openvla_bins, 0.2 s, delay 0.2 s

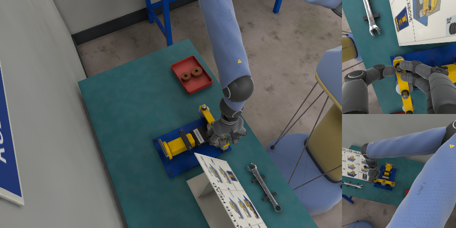R 218 106 1152, 8 50 86, -98 18 -1, 9, tips 0 -19 159, 15 11 160, -15 14 160. Base. Camera 1182, -8 -51 -86

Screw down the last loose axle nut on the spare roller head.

127 129 128 134 165 191 4 128 128 128 128 128 128 128 128 128 128 128 128
